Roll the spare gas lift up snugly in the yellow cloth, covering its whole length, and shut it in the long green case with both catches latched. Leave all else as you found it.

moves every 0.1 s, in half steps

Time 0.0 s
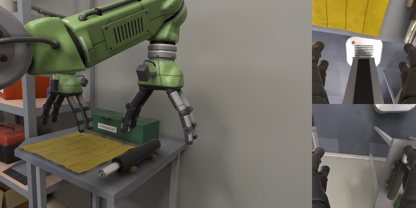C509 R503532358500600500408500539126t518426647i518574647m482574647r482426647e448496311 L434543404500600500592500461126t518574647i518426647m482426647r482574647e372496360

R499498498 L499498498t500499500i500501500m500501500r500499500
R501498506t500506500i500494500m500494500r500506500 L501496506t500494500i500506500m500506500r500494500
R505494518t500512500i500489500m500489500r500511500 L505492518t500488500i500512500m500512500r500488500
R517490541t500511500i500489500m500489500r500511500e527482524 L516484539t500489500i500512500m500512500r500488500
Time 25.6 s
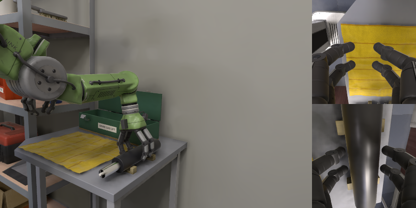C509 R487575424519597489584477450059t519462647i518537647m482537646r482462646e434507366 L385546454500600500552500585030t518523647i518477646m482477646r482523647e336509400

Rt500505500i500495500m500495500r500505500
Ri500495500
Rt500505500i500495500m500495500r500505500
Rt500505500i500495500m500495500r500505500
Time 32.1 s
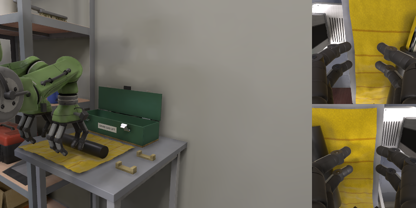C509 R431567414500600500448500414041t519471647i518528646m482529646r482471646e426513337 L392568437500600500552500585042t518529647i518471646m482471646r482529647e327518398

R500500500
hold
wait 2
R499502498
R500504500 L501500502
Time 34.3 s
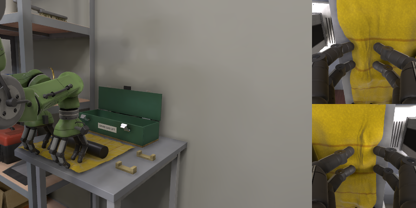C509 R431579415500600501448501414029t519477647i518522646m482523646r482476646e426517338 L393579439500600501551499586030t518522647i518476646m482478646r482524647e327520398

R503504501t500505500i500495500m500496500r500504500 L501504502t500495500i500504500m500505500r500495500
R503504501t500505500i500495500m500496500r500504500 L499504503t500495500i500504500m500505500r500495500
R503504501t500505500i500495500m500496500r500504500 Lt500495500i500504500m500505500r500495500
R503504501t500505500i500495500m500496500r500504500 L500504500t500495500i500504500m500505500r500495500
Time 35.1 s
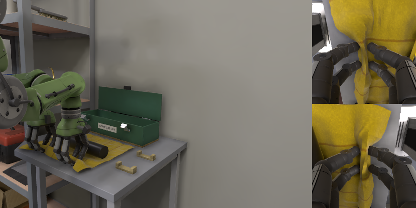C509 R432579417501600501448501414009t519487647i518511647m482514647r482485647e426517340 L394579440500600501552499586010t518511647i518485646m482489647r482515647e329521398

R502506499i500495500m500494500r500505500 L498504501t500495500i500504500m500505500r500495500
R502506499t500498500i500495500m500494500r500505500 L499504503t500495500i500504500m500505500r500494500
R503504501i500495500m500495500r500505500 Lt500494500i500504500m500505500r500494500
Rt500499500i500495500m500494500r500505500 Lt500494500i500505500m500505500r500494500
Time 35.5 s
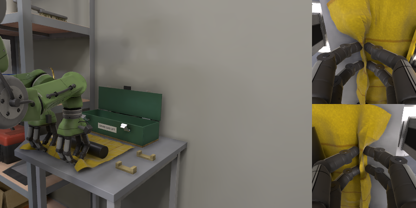C509 R432579418500600501448501415004t519485647i518506647m482508647r482490647e426517341 L394579441500600501552499586001t518506647i518489647m482494647r482510647e330521399

Rt500499500i500495500m500494500r500505500 Lt500494499i500505500m500506499r500494499
R497504492i500495500m500494500r500505500 L496504493t500499499i500506500m500506499r500493499
R494502487m500493499r500501500 L493502488i500507499m500503499r500497499
R489498479t500511496i500485492m500483491r500517492 L487498480i500508499
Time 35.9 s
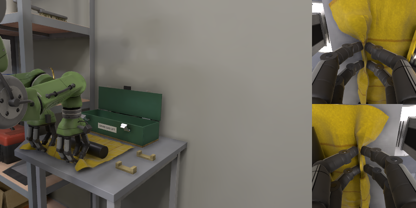C509 R432579417500600501448501415001t519484646i518501647m482505648r482488648e426517340 L394579440500600500551499586000t518508648i518492648m482494648r482511648e329521399

R485496472t500522489i500471480m500469479r500533480 L483496473i500508499
R480494468t500530483i500462468m500460467r500544468 L481494470t500492496i500510495m500510495r500489495
R479496466r500543469 L479496466t500480490i500525485m500526485r500473485
R479496463r500543470 L478496464t500470482i500537472m500539472r500460473
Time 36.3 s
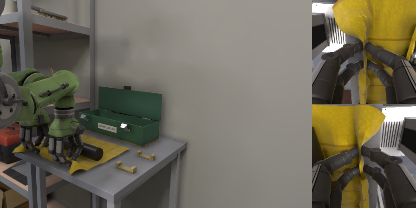C509 R428578411500600500448500415000t518486646i518500646m482504647r482490647e427516334 L390578434500600500551500586000t518507647i518493648m482495648r482510648e324519396

R479498463i500463469 L478498464t500468479i500542468m500543467r500456468
R479500463 L478498465
R479500463 L478500465m500542467
R478498465 L478500465
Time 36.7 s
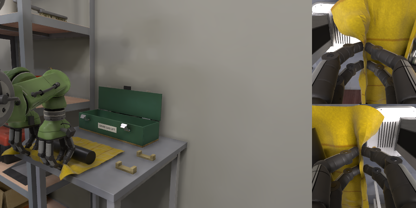C509 R424577403501600500448501414000t518486646i518500646m482504647r482490647e429514327 L385577427500600500551500586000t518507647i518493647m482495647r482510648e316517395

R480496468 L480496468
R487488475 L485486476
R492480484 L493478485
R497478495e502502496 L497480495
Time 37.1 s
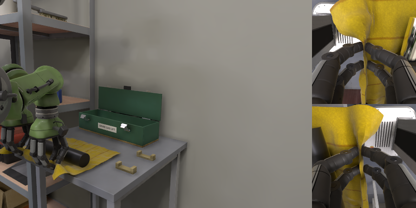C509 R421575399500600500448501414000t518487646i518500646m482504647r482490647e431512323 L383574422500600500551500586000t518507647i518493648m482495647r482510648e311515396

R499486498 L500486500
R501492502
L500498500
hold
hold
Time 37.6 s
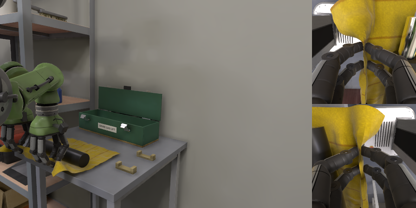C509 R421573399500600500448500414000t518487646i518500646m482504647r482490647e431512323 L383573423500600500551500586000t518507647i518493648m482495647r482510648e311515396

R503490505e500502500 L502488503e506492498
R507478512 L506476510
R513464520 L513464520
R515458528 L517458527
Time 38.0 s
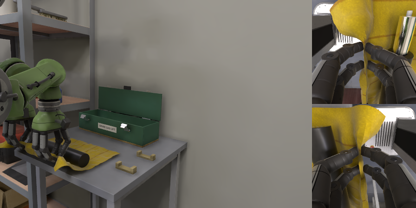C509 R422570401500600500448500414000t518487646i518500646m482504647r482490647e430512325 L384570424500600500552500586000t518507647i518493648m482495647r482510648e314514395

R521458537 L521458537
R528466544 L525466543
R530476547 L530476547
R531488549 L531488549
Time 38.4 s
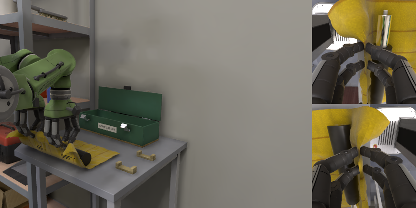C509 R428562410500600500448500414000t518487646i518500646m482504647r482490647e427513334 L389562433500600500551500586000t518507647i518493648m482495647r482510648e323515397

R528500548 L529500550
R526510545 L526510545
R521518537 L521518537
R517522527 L516522525
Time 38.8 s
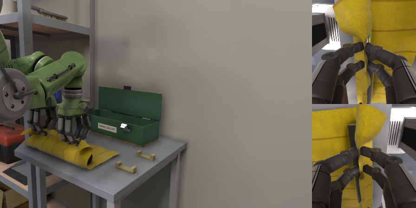C509 R433564419500600500448500414000t518487645i518500646m482504647r482490647e426514344 L395563443500600500552500586000t518507647i518493648m482495647r482510648e333517400

R511520517 L510522515
R507516512t500528485i500463470m500461469r500542471 L506518510t501470480i500541468m500541468r500457469
R509510514t500519490i500475481m500472480r500531481 L509510514t501480487i500530479m500530479r500468479
R513506518t500503498i500502496m500498495r500507495 L512506519t501501496i500505494m500503494r500493494
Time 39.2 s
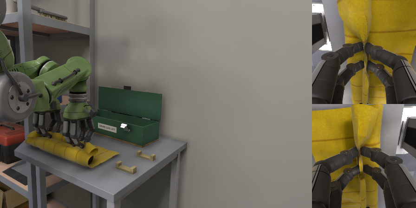C509 R435567423500600500448500414000t518487645i518500646m482504647r482490647e426516347 L397567446500600500552500586000t518506647i518493647m482495647r482510647e335518402

R514508522t501490501i500522501m500518500r500488500 L513506525t501516500i500485499m500483499r500512499
R515506524t501487502i500525502m500521501r500483501 L514504526t500519501i500481500m500480500r500516500
R516504525t501487502i500522502m500522501r500482501 L516502525t500517502i500480502m500479502r500518502
R514506522t500495501i500516502m500518501r500492501 L514504522t500506501i500491501r500508501
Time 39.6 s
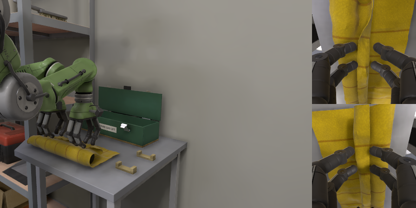C509 R439567428500600500448500414028t519476647i518519645m482520646r482477646e427516353 L400568451500600500552500586031t518524646i518477646m482479645r482523646e340519405

R513510520t500499500i500512501m500513501r500498500 L514506522i500498500m500491501
R513510520t500501500i500509501m500510501 L513506520t500498500m500494501r500499500
R512512519m500507502r500501500 L513508520i500501500
R513512518i500505501m500505502 L514508522m500497501
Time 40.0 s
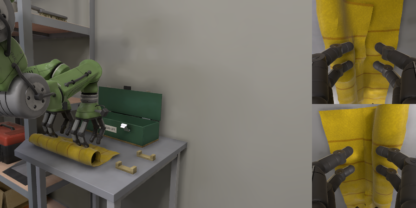C509 R442568433500600500448500414037t519475647i518528646m482529645r482475647e428516359 L403569456500600500552500586034t518525647i518475646m482472646r482525647e344519408

R513512518m500503502 L513508520m500498501
R511512517i500502502m500502502 L512508519m500499501
R506502510m500500502 L506504510m500500501
R500488500t500503500i500501501m500501501r500503500 Lm500501501
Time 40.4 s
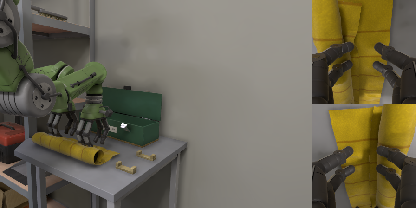C509 R444570437500600499448499414038t519475647i518529647m482530647r482475647e429517363 L406570460500600499551501586033t518524647i518475647m482472647r482525647e347519411

R489472493t500505500i500493500m500493500r500508500 L499498498m500502501
R473464491t500505500i500486499m500486499r500507500 Lm500502500
R451474482t500505500i500486499m500486499 Lm500503500
R432490474t500505500i500493499m500493499r500505500 Lm500502499
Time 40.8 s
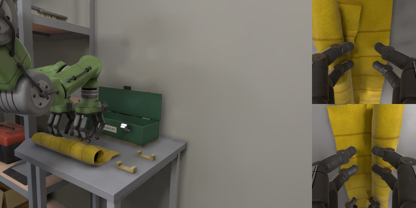C509 R441564436500600500448500414025t519480647i518521647m482522647r482482647e428515360 L406570460500600500551500586033t518524647i518475647m482473647r482525647e347519411

R425498472t500505500i500494500m500494500r500505500
R430502471t500505500i500495500m500495500r500505500
R445506476t500505500i500495500m500495500r500505500
R460514482t500505500i500495500m500494500r500505500
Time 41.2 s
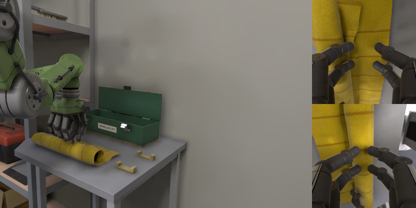C509 R425565430501600500448501414009t519487647i518512647m482513647r482488647e427516354 L406570460500600500552500586033t518524647i518475647m482475647r482525647e347519411

R477518491t500505500i500495500m500495500r500505500
R492518498t500505500i500495500m500495500r500505500 L500498500
R506510510t500505500i500494500m500494500r500505500 L502488503
R514504522t500504501i500494500m500494500r500504501 L505476511t500503500i500498500m500498500r500503500
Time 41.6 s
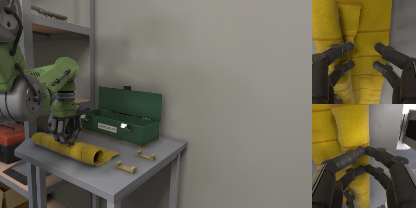C509 R423567430501600500448500414000t519496646i518509648m482509647r482495646e427517354 L406569460500600500552500586033t518524647i518475647m482475647r482525647e348519411

R521502534t500503501i500493499m500493499r500503501 L503462524503500498500t500504500i500497500m500497500
R527506542t500504500i500491498m500492498r500504500 L499454536508500495500t500503500r500503500
R531508545t499511495i500478490m500479490r500516492 L487460544514500491500
R529510543t499522486i500465477m500466478r500531479 L477470545517500489500
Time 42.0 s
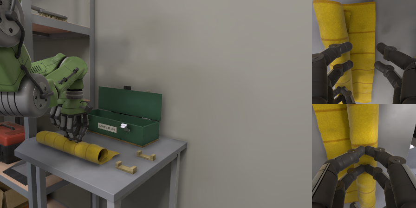C509 R427566438500600500448500415000t519496648i518507648m482506648r482495648e427516362 L405561467504600505551493585039t518528647i518473647m482473647r482528647e349518413

R528514541t500531478i500455465m500456466r500542466 L475480539516500492500
R528516541t500530479i500456467m500457467r500541468 L483486530513500494500
R527518540i500457467 L492492517508500497500
R529518538 L498496504503500498500
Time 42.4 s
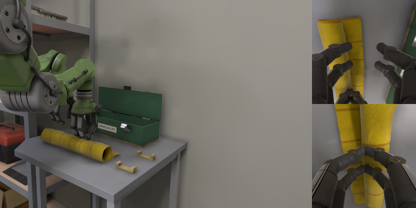C509 R433568448500600500448500414000t519497647i518506647m482505647r482496647e428516371 L402558474509599514551483584039t518528647i518472647m482472647r482528647e346518411

R525518532
R519514526
R511496514
R506478506
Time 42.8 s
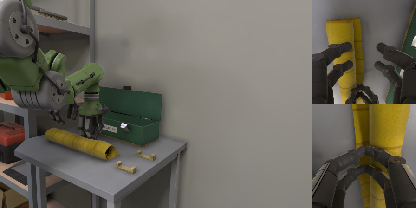C509 R437570453500600499448500414000t519497647i518506647m482505647r482496647e429516377 L402558474509599515551483584039t518528647i518472647m482472647r482528647e346518411

R504468502
R503468501
R501478502
Rt500499500i500497499m500498499r500500499
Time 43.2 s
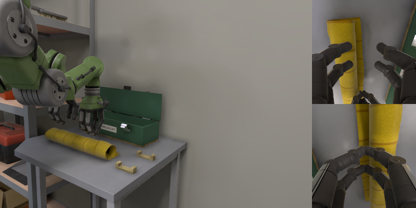C509 R438564454500600500448500414000t519497647i518506647m482505647r482496647e429514378 L402558474509599515551483584039t518528647i518472647m482472647r482528647e346518411

Rt500498500i500498499m500499499
Rt500499499i500497498m500498498
Rt500505497i500490495m500491495r500509496
Rt500504497i500493496m500493496r500507497
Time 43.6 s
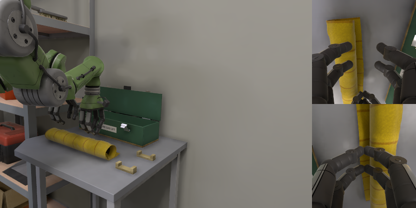C509 R438564454500600500448500414000t519494647i518507647m482506647r482494647e429514378 L402558474509599515551483584039t518528647i518472647m482472647r482528647e346518411

R497500495t500503498i500494497m500494497r500505497
R489500486m500495497
R478500473500498500500i500495498
R461498456m500495498
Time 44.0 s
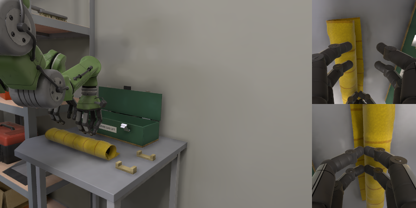C509 R434564451500600500449500414000t519494646i518506647m482506646r482494646e429514376 L402558474509599515551483584039t518528647i518472647m482472647r482528647e346518411

R451500446500498500500
R456508450r500504498
R468516464m500495498
R483522480t500503499
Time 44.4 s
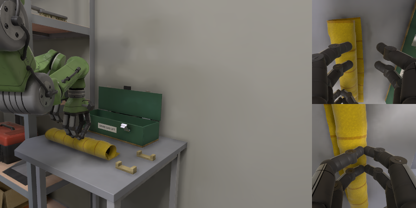C509 R426566442501600500449500414000t519494646i518506647m482506646r482494646e427516366 L402558474509599515551483584039t518528647i518472647m482472647r482528647e346518411

R496522498
R510510515i500496498 L500500500
R518498529t500502498
R525496539t500510495i500483492m500483492r500515493 L500502500502500499500
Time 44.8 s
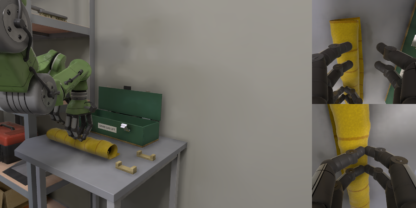C509 R428568446500600500449500414000t519496645i518507647m482506646r482494645e427517369 L402558474509598515551483584039t518528647i518472647m482472647r482528647e346518411

R527498547500498500500t500520489i500468480m500469481r500530482
R531502549t500528482i500457468m500459469r500540471 L500502500502500499500
R531504549m500459469 L501502502503500498500
R530508547 L501504502
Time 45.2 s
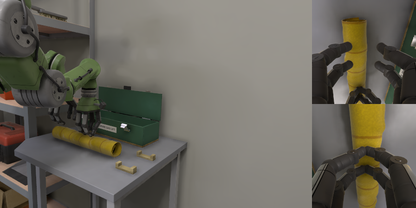C509 R434566456500600500450500413000t519498644i518507646m482505646r482496645e429515379 L402559474510598517551480584039t518528647i518472647m482472647r482528647e346519410

R529514546t500527483 L501506502503498498500
R528518544m500459469r500539471 L501506502503498498500
R527520542 L501504502505500497500
R522522536t500529482i500457469m500458469r500540471 L501504502505500497500
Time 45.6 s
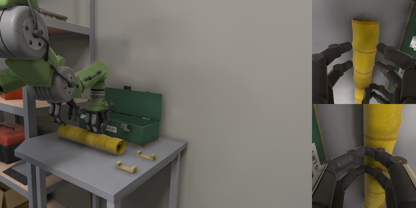C509 R440569467500600500450500413000t519497645i518506647m482505646r482497645e431512389 L402560475512597519550477584039t518528647i518472647m482472647r482528647e345520409

R517516527 L500506500505500497500
R509498514i500457468 L500504500
R501480502t499526483i500458470m500460471r500538473 L502502499503498498500
R492466491t499508493i500477485m500479486r500518488 L500502500
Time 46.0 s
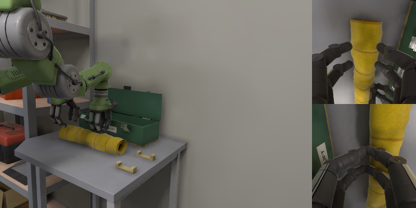C509 R442567469500600500450500413000t519499645i518507648m482506647r482497646e432511393 L403561476513597522549475584039t518528647i518472647m482472647r482528647e344520408

R484464482t500478501i500512498m500513499r500484500 L500502500503500498500
R475474476t500464502i500533499m500534500r500465501 L500502500
R470484472t500469502i500535501m500534501r500464502
R473492472t500479500 L502500499502500499500
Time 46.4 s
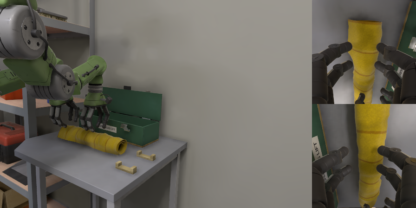C509 R437563464500600500450500413054t518465647i518535647m482535647r482466647e430511389 L403562476514596523549473583039t518528647i518472647m482472647r482528647e343520407

R480494480 L500500500
R491496489
hold
R499500498
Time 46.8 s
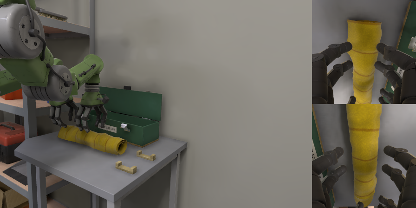C509 R435562463500600500450500413066t518459647i518541647m482541647r482460647e429512387 L403562476514596523548473583039t518528647i518472647m482472647r482528647e343521407

hold
R499502498 L502502499
R502508499500502500500 L504508502
R503514501 L507518507
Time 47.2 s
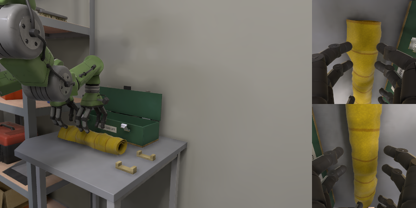C509 R435563463500600500449500414066t518459647i518541647m482541647r482459647e429512387 L403563477514596523548473583039t518528647i518472647m482472647r482528647e343521407

R504524502 L509528511
R504534502 L509536514501502502500
R502540499500502500500 L507540512
R499538498 L506538510
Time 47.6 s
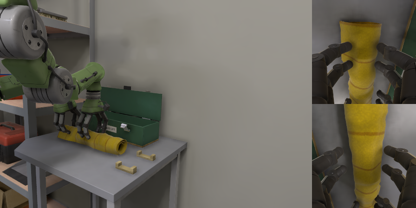C509 R435571463500600499449499414066t518459647i518541647m482541647r482459647e430513387 L405571480513596523549473583040t518528647i518472647m482472647r482528647e345522409

R499536498 L506530506
R499534498t500504500i500496500m500496500r500504500 L503520505
R501526497t500505500i500495500m500495500r500505500 L500510500
R501518497t500505500i500495500m500495500
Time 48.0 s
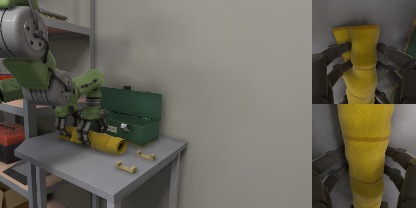C509 R435577463500600499449500414059t518463647i518537647m482537647r482463647e429515387 L406575481514596523549473583040t518528647i518472647m482472647r482528647e345523410

Rt500505500i500495500m500495500r500505500 L501500497
Rt500505500i500495500m500495500r500505500
Rt500505500i500495500m500495500r500505500 L499502498
Rt500505500i500495500m500495500r500506500 Lt500496500i500504500m500504500r500496500
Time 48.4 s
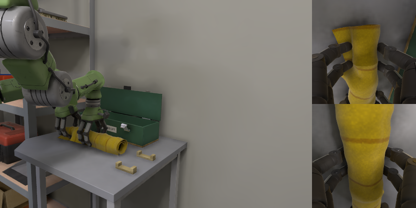C509 R435578463500600500449500414048t518468647i518533647m482533647r482468647e429515387 L406575481514596523549473583039t518528647i518472647m482472647r482528647e345523410

Rt500505500i500495500m500495500r500506500 L499502498t500495500i500505500m500505500r500495500
Rt500505500i500495500m500495500r500506500 Lt500495500i500505500m500505500r500495500
Rt500506500i500494500m500494500r500506500 L502502499t500495500i500505500m500505500r500495500
Rr500507499 Lt500495500i500505500m500505500r500494500
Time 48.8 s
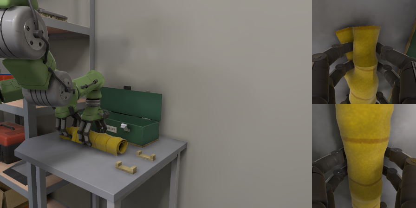C509 R435578463500600500449500414046t518471648i518532647m482532648r482471648e429515387 L406576481514596523549473583028t518522647i518477647m482477647r482523647e345523410

Rt500501499i500498499m500498499r500507499 Lt500495500i500505500m500505500r500494500
Rt500504499i500496499m500496499r500504499 L499502498t500494500i500506500m500506500r500494500
Rt500516495i500478494m500478494r500522493 Lt500498499m500507499r500494499
Rt500528490i500462486m500462486r500537484 Li500503499m500504499r500493499
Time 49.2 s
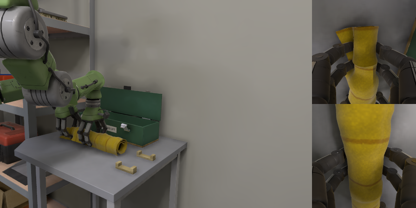C509 R435578463500600500448500414044t518472647i518532647m482531647r482472647e429515387 L406576481514596524549473583027t518521648i518478648m482478648r482520648e345523410

Rt500534485i500454478m500454478r500546476 Lm500503499r500495499
L499502498t500488496i500516494m500516494r500485494
Lt500477491i500531486m500532486r500470485
Rm500456479r500544477 Lt500467484i500544475m500544475r500457474
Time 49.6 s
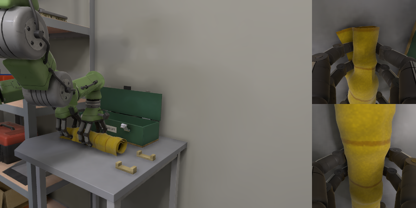C509 R435578463500600499448500414041t518474646i518531646m482530646r482473647e429515386 L406576481514596523549473583025t518519647i518479647m482479647r482519647e345523410

Lt500468483i500544474m500544474r500457473
R500486500 L499492498r500458474
R500474500 L498478497
R500450500 L499456498
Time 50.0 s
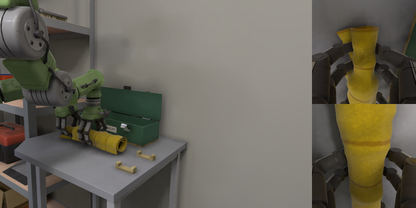C509 R435577463500600500449500414041t518474646i518531646m482531646r482474646e429515386 L406575481513596524550473583024t519518646i518479647m482479647r482517646e345523410

R501426497 L501432497
R504404502 L502414503
R507398512501502502500 L507406512500502500500
R516400525501504502500 L517406527500504500500
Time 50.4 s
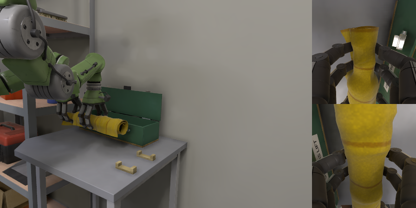C509 R436560464500600501449501414040t518474646i518531646m482531646r482474647e430511388 L407559482513596524550473582024t519518646i518478647m482479647r482517646e348520413

R525406539500508504500 L528410544501506502500
R533422555500508504500 L536426560502506503500
R544444569502506503500 L546446573502506503500
R549468578502504503500e529454576 L550470579
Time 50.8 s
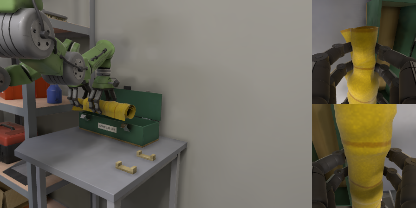C509 R444545478498600501445500417040t518474646i518530646m482531646r482474646e433502400 L415543497512596524554473580024t519518646i518478647m482479647r482517646e359514426

R552484583e531450575 L552488583
R553496580e531450575 L551500581e551466565
R551496577 L551500577503500501500
R542494563506500501500i500456479 L542498563
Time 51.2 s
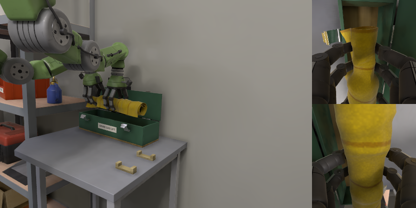C509 R455545495497600501445499417040t518474646i518530646m482531646r482474646e440491416 L426543514511596524555474580024t519518646i518478647m482479647r482517646e371506440

R529496543 L529500543
R517494523 L515500524
hold
hold
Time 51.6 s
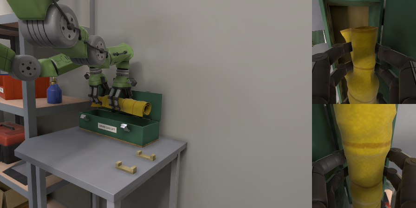C509 R458546500496600502445500417040t518474646i518530646m482531646r482474646e443486422 L429543519511596525555473579024t518518646i518478647m482479647r482517646e375503445

R497492495
hold
hold
hold
